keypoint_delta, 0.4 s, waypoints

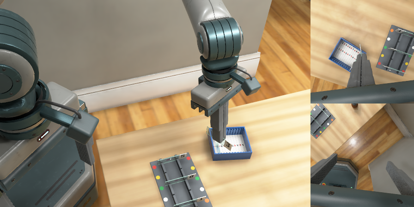R -151 465 252, 0 100 0, -54 0 -84, 128. L 149 642 487, 12 99 -12, -72 0 -69, 0. Camera 732, 0 74 68, 100 0 0

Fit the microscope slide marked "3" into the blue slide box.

R500500500500500499500500499 L554510530477500499487500481
